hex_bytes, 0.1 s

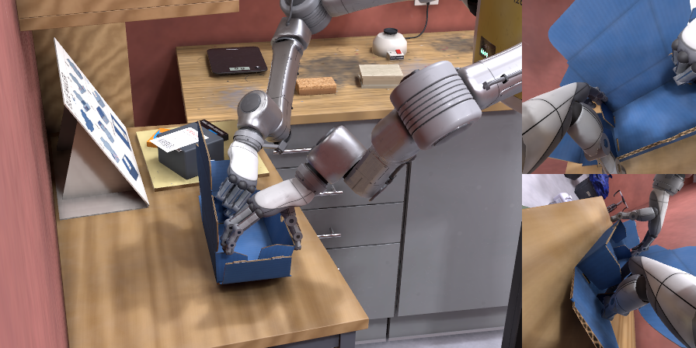R -86 887 1477, -53 83 -17, 17 -9 -98, 0, tips 18 43 122, 20 56 124, 7 49 67, -11 46 60. L -7 849 1301, -19 98 -6, 93 20 31, 104, tips 8 19 128, 25 -120 130, 6 -122 130, -11 -121 127. Base. Camera 911, 0 47 88, 100 1 0

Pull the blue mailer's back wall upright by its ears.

800800800800800800FFF80080080D8008008008008008008008008007FF801820800800800000800800800800800800800800800800800800800800800
